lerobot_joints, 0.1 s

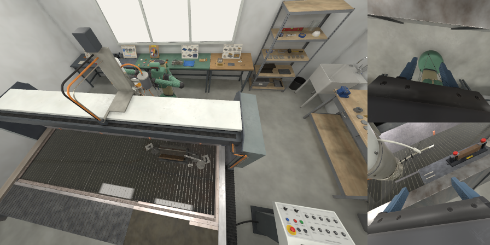R joints 137 61 -92 135 -103 93 -100, 580 -249 370, 83 -14 -54, -16 -99 0, 109. L joints 114 51 -79 124 120 -105 -101, 535 175 249, 0 -1 -100, -1 -100 1, 56. Torso joints 460. Base. Camera 2036 1286 1934, -46 -21 -86, -26 96 -9
{"right_j1.pos": 137.3, "right_j2.pos": 60.5, "right_j3.pos": -92.0, "right_j4.pos": 135.2, "right_j5.pos": -103.3, "right_j6.pos": 93.4, "right_j7.pos": -99.9, "right_grip.pos": 99, "left_j1.pos": 114.5, "left_j2.pos": 50.5, "left_j3.pos": -78.6, "left_j4.pos": 124.0, "left_j5.pos": 120.4, "left_j6.pos": -104.7, "left_j7.pos": -101.3, "left_grip.pos": 51, "t1.pos": 460.4, "forward.pos": 0.0, "left.pos": 0.0, "turn_left.pos": 0.0}

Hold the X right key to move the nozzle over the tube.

{"right_j1.pos": 137.3, "right_j2.pos": 60.6, "right_j3.pos": -92.0, "right_j4.pos": 135.2, "right_j5.pos": -103.3, "right_j6.pos": 93.4, "right_j7.pos": -99.9, "right_grip.pos": 99, "left_j1.pos": 114.5, "left_j2.pos": 50.5, "left_j3.pos": -78.6, "left_j4.pos": 124.0, "left_j5.pos": 120.4, "left_j6.pos": -104.7, "left_j7.pos": -101.3, "left_grip.pos": 51, "t1.pos": 460.4, "forward.pos": 2.7, "left.pos": 24.6, "turn_left.pos": -1.0}
